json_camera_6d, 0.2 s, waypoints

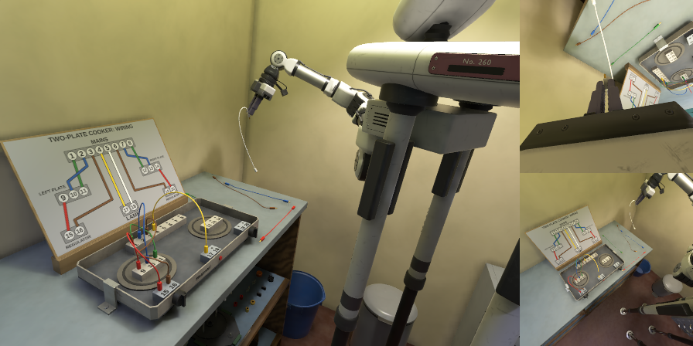R -37 -248 1196, -50 84 20, 41 44 -80, 7. Base. Camera 539, 9 -93 -35
{"arm": {"position": [-0.037, -0.248, 1.196], "rotation": [0.761, 0.321, 0.563, 0.409, 0.436, -0.802], "gripper": 0.007}, "base": [0.000, 0.000, 0.000]}

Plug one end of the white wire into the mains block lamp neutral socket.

{"arm": {"position": [-0.036, -0.215, 1.175], "rotation": [0.702, 0.443, 0.558, 0.396, 0.409, -0.822], "gripper": 0.000}, "base": [0.000, 0.000, 0.000]}
